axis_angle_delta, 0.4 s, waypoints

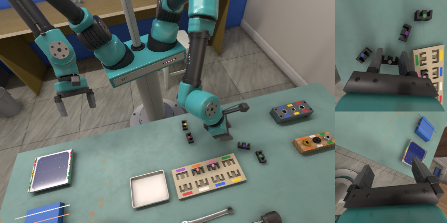R 433 -375 173, 63 -17 -76, 30 -84 44, 94. L 725 80 52, 27 44 -86, 85 -53 0, 41. Camera 953 -221 663, -56 20 -80, 45 89 -9

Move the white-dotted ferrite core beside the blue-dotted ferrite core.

right position: 0.0 0.0 0.0
left position: -0.5 -0.5 -2.0; rotation: -0.23 0.09 0.97 2.1; gripper: 3.1
